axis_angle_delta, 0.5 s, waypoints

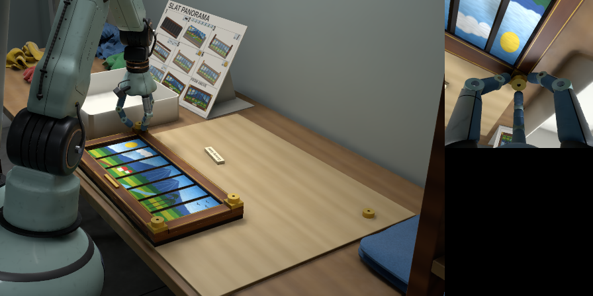R 319 316 868, 0 1 -100, 1 100 1, 34, tips 0 -25 146, 22 12 146, -22 12 146. Base. Camera -397 -1140 1561, 51 75 -43, 83 -55 2

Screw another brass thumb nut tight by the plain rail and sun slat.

position: 0.0 0.0 0.0; rotation: 0.01 0.00 1.00 68.6; gripper: 3.4; thumb: 0.0 0.0 0.0; index: 0.0 0.0 0.0
base: 0.0 0.0 0.0
